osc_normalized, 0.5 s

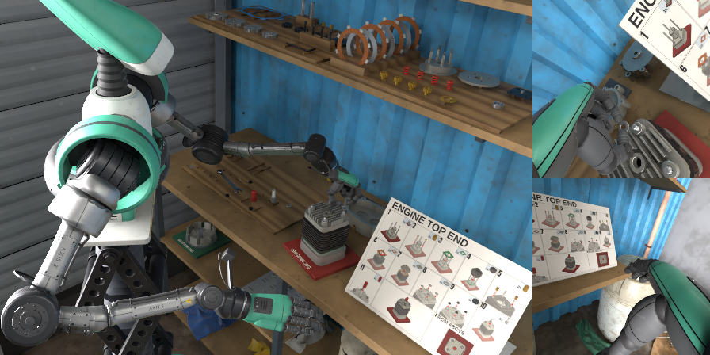R 383 -293 165, 51 29 -81, 84 -38 39, 96, tips 15 -21 118, 21 115 119, 4 116 120, -12 116 116, -28 111 97. L 602 102 192, 0 1 -100, -99 -13 0, 4, tips 17 -32 107, 18 -59 108, 7 -44 67, -10 -41 60, -22 -41 54. Base. Camera 185 -1098 1038, 13 84 -52, 99 -12 5

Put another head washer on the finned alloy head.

[0.000, 0.000, 0.000, 0.000, 0.000, 0.000, -0.99, 0.000, 0.000, 0.000, 0.000, 0.000, 0.000, 0.000, 0.000, 0.000, 0.000, 0.000, 0.000, 0.000, 0.000, 0.000, 0.003, -0.047, -0.091, 0.000, 0.021, 0.000, 0.99, 0.000, 0.000, 0.000, 0.000, 0.000, 0.000, 0.000, 0.000, 0.000, 0.000, 0.000, 0.000, 0.000, 0.000, 0.000, 0.000, 0.000, 0.000]
